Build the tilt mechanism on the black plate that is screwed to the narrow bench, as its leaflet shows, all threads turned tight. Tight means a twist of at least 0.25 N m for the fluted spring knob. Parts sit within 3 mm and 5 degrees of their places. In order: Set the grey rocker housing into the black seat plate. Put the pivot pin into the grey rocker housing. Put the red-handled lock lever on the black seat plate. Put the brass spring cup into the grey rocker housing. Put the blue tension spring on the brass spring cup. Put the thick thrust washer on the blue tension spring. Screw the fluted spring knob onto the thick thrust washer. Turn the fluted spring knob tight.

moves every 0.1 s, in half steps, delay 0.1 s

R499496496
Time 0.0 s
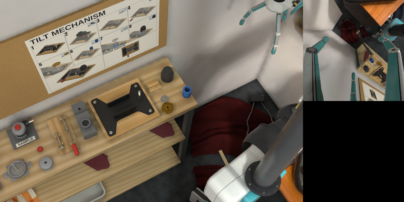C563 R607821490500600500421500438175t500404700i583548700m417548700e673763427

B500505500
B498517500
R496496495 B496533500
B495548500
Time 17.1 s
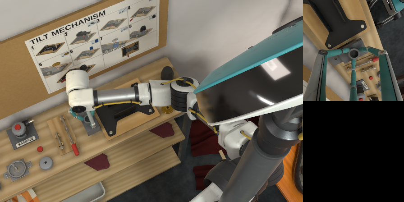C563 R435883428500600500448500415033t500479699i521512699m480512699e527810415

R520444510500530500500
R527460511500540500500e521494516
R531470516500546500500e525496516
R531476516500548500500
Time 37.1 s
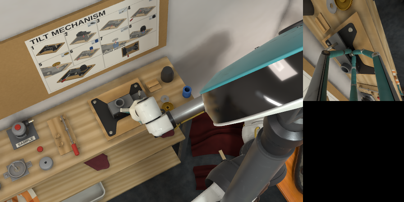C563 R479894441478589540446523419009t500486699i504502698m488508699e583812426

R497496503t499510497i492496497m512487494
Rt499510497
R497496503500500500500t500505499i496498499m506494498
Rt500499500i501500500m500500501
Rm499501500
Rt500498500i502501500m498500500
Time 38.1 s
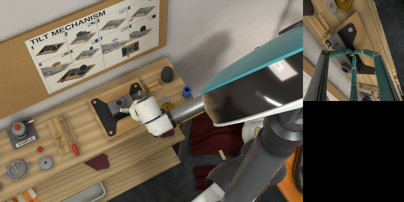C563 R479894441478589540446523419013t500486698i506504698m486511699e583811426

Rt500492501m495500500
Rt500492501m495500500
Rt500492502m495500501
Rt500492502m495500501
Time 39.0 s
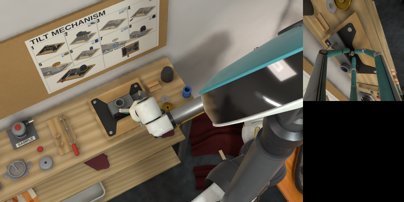C563 R480893440478589540446523419022t500479699i508505698m481512699e583811426

R505470479t500504499i503502499m504498499
R492462471496504499500t500510497i496498497m510495497
R471460461491508499500t500511496i489493495m513493495
R443466453485516499500t500506498i493496497m508496497
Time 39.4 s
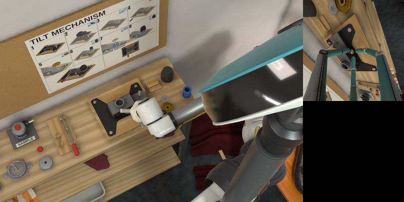C563 R480890437478589540445523419020t500481698i511506698m484509698e584811426

R416476445480520499500t500496501i505503501m497502501
R395486440476526498500t500487503i517510504m487508504e380514492
R384494438473528497500t500486503i518511505m485509504
R378496438473530497500
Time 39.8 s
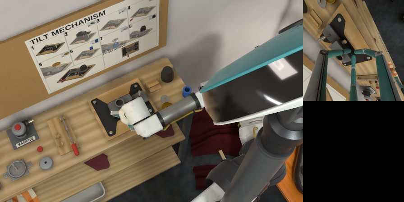C563 R467886428483593532436514424027t500478699i515509698m483510698e565813425

R377496436473530495500i505503501
R379496435473530495500
R379496435475530494500
R380496437475530494500
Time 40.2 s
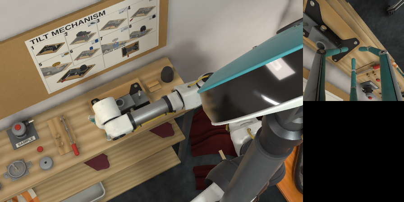C563 R448886417490598519424505435042t500472700i523514700m476514700e542815419

R380496437476530494500
R385498440478530493500
R395500444480528492500
R414506455485522493500
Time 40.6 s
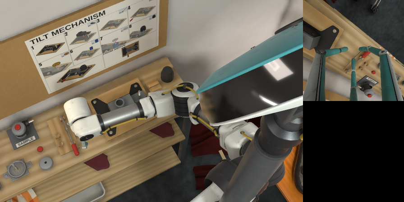C563 R431886408496600508416501446042t500472700i523514700m476514700e526814411

R439514467488516496500
R465518479
hold
R494506496500502500500
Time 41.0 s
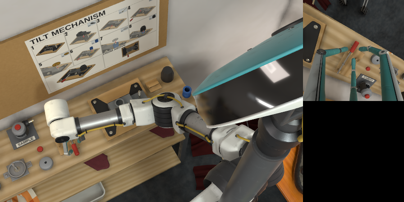C563 R419888401500600500410500456042t500472700i523514700m476514700e511812401

hold
hold
hold
hold
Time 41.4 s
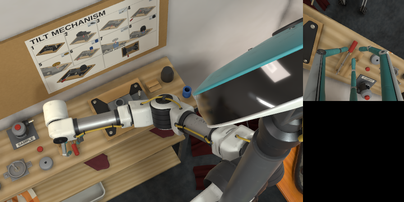C563 R419889401500600500410500456042t500472700i523514700m476514700e511812400

hold
hold
R501498497
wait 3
R499508498
R501520497
R501530497
R501534496
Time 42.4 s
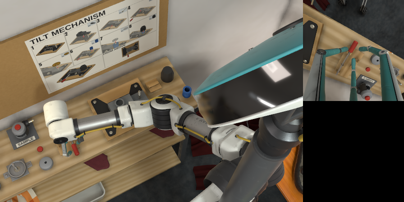C563 R419891401500600500410500457042t500472700i523514700m476514700e511813399

R499528498
R499522498
R499512498
hold
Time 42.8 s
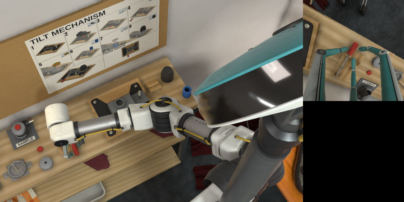C563 R419895401500600500410500457042t500472700i523514700m476514700e511814398

hold
Rt500503500i497498500m502498500
Rt500505500i496497500m504497500
Rt500505500i496497500m504497500
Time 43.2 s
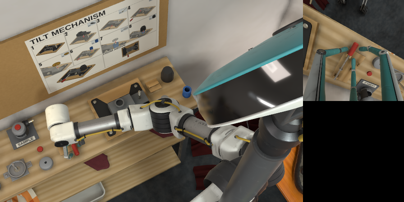C563 R419896401500600500410500456041t500473700i523514700m477513700e511815398

Rt500505500i495497500m505498500
Rt500505500i495497500m505498500
Rt500501500i495497500m504498500
Rt500499500i495497500m504497500
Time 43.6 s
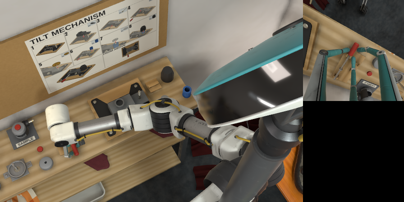C563 R419896401500600500410500456026t500480700i516510700m484510699e511815398

Ri495497500m504497500
Ri495497500m504497500
Ri495497500m504497500
Ri495496500m505497500
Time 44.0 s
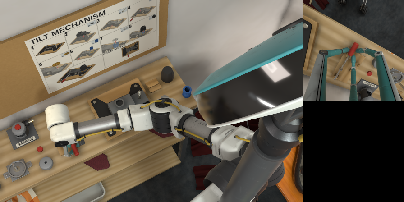C563 R419896401500600500410500456021t500478700i512507700m487507700e511815398

Ri494496500m500499500
Rt500505498i494496497m505497498
Rt500516495i484490492m516490493
Rt500524492i476484486m526484487
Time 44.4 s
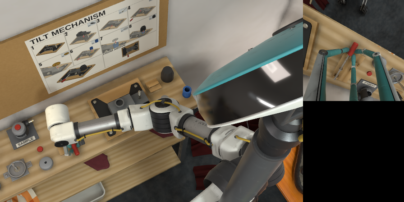C563 R419896401500600500410500456016t500477700i507506700m490506700e511815398

Rt500526491i473482484m527483485
hold
Ri474482485
hold
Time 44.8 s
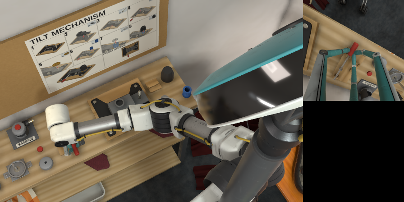C563 R419896401500600500410500456009t500480699i503505698m496505698e511815398

hold
R501492497e498492507
R501484497
R499476498
R501472497
